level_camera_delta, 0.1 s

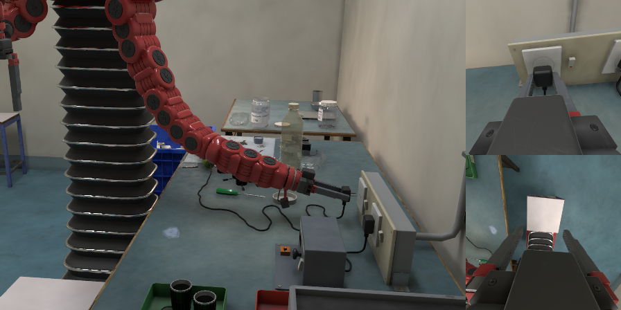R -504 202 993, 0 100 0, -100 0 9, 80. L 329 498 1253, 97 24 -8, -9 1 -100, 35. Camera 585, 1 29 96, 100 -2 0

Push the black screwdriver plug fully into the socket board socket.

R499500500 L512503498499500502490
